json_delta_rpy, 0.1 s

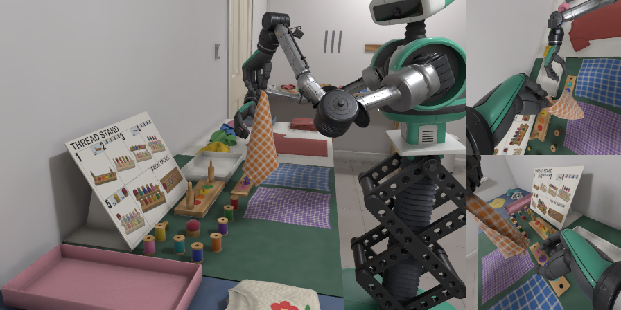R 550 19 181, -51 56 -66, 78 62 -7, 32, tips 15 23 124, 21 70 126, 4 71 125, -13 71 122, -27 73 109. L 504 137 340, -9 10 -99, -70 70 14, 0, tips 17 -47 124, 22 -56 127, 4 -46 125, -13 -47 122, -27 -49 109. Base. Camera 331 1307 496, 21 -93 -30, -97 -22 1

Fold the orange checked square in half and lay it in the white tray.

{"right": {"position": {"x": -2.2, "y": 6.8, "z": 0.6}, "rotation": {"roll": -0.5, "pitch": 0.0, "yaw": 2.2}, "grip": 0.29, "thumb": {"thumb_x": 0.0, "thumb_y": 2.9, "thumb_z": 0.0}}}
